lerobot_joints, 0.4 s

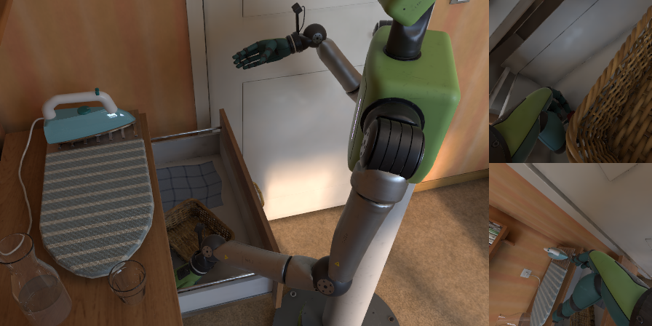R joints -6 24 26 139 59 -67 85, 452 -254 484, 47 87 -13, 81 -49 -31, 96, tips 15 -12 123, 21 106 124, 4 106 125, -13 107 122, -28 104 102. L joints 7 15 -18 76 -15 -55 59, 520 291 -1, 1 0 -100, -84 -54 -1, 9, tips 17 -29 107, 18 -63 108, 6 -45 63, -10 -43 56, -22 -42 51. Camera 170 916 1175, 18 -71 -68, -97 -25 0
{"right_j1.pos": -6.3, "right_j2.pos": 24.4, "right_j3.pos": 25.6, "right_j4.pos": 138.8, "right_j5.pos": 59.1, "right_j6.pos": -66.7, "right_j7.pos": 85.2, "right_grip.pos": 100, "right_thumb_x.pos": 14.9, "right_thumb_y.pos": -12.0, "right_thumb_z.pos": 123.1, "right_index_x.pos": 21.1, "right_index_y.pos": 105.6, "right_index_z.pos": 124.2, "right_middle_x.pos": 3.9, "right_middle_y.pos": 106.3, "right_middle_z.pos": 125.3, "right_ring_x.pos": -12.6, "right_ring_y.pos": 106.7, "right_ring_z.pos": 121.6, "right_little_x.pos": -28.2, "right_little_y.pos": 104.3, "right_little_z.pos": 102.2, "left_j1.pos": 6.9, "left_j2.pos": 15.4, "left_j3.pos": -17.5, "left_j4.pos": 75.9, "left_j5.pos": -14.8, "left_j6.pos": -54.5, "left_j7.pos": 58.9, "left_grip.pos": 10, "left_thumb_x.pos": 17.4, "left_thumb_y.pos": -29.5, "left_thumb_z.pos": 107.0, "left_index_x.pos": 18.2, "left_index_y.pos": -63.0, "left_index_z.pos": 107.7, "left_middle_x.pos": 6.4, "left_middle_y.pos": -44.7, "left_middle_z.pos": 62.8, "left_ring_x.pos": -10.5, "left_ring_y.pos": -42.8, "left_ring_z.pos": 55.9, "left_little_x.pos": -22.0, "left_little_y.pos": -41.8, "left_little_z.pos": 51.0}

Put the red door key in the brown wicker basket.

{"right_j1.pos": -6.3, "right_j2.pos": 24.4, "right_j3.pos": 25.6, "right_j4.pos": 138.9, "right_j5.pos": 59.1, "right_j6.pos": -66.7, "right_j7.pos": 85.2, "right_grip.pos": 100, "right_thumb_x.pos": 14.9, "right_thumb_y.pos": -12.0, "right_thumb_z.pos": 123.1, "right_index_x.pos": 21.1, "right_index_y.pos": 105.6, "right_index_z.pos": 124.3, "right_middle_x.pos": 3.9, "right_middle_y.pos": 106.3, "right_middle_z.pos": 125.3, "right_ring_x.pos": -12.6, "right_ring_y.pos": 106.7, "right_ring_z.pos": 121.6, "right_little_x.pos": -28.2, "right_little_y.pos": 104.3, "right_little_z.pos": 102.2, "left_j1.pos": 6.4, "left_j2.pos": 16.0, "left_j3.pos": -17.2, "left_j4.pos": 79.0, "left_j5.pos": -14.0, "left_j6.pos": -56.8, "left_j7.pos": 57.8, "left_grip.pos": 0, "left_thumb_x.pos": 17.5, "left_thumb_y.pos": -33.0, "left_thumb_z.pos": 104.9, "left_index_x.pos": 18.4, "left_index_y.pos": -58.0, "left_index_z.pos": 105.7, "left_middle_x.pos": 6.4, "left_middle_y.pos": -44.7, "left_middle_z.pos": 62.7, "left_ring_x.pos": -10.7, "left_ring_y.pos": -43.1, "left_ring_z.pos": 55.7, "left_little_x.pos": -21.6, "left_little_y.pos": -41.8, "left_little_z.pos": 51.0}
